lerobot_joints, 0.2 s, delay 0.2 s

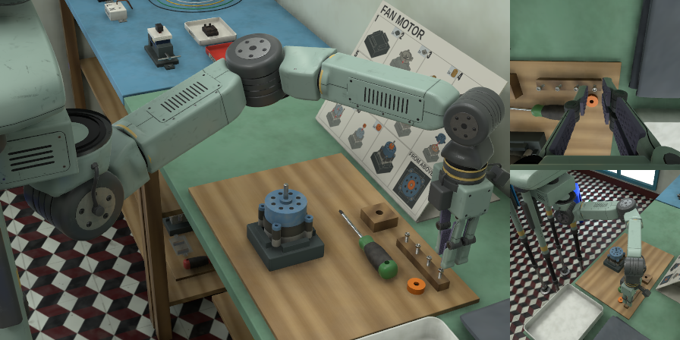R joints -23 105 90 82 75 92 -60, 773 -189 83, 0 0 -100, 1 -100 0, 22. Torso joints 601. Base. Camera 122 -944 864, 32 77 -55, 92 -38 0
{"j1.pos": -22.8, "j2.pos": 104.7, "j3.pos": 90.5, "j4.pos": 81.8, "j5.pos": 75.2, "j6.pos": 91.8, "j7.pos": -59.6, "grip.pos": 18, "t1.pos": 600.6, "forward.pos": 0.0, "left.pos": 0.0, "turn_left.pos": 0.0}

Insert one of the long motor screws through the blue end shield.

{"j1.pos": -23.2, "j2.pos": 103.5, "j3.pos": 91.5, "j4.pos": 83.2, "j5.pos": 76.2, "j6.pos": 90.3, "j7.pos": -60.2, "grip.pos": 18, "t1.pos": 600.6, "forward.pos": 0.1, "left.pos": -0.1, "turn_left.pos": 0.0}
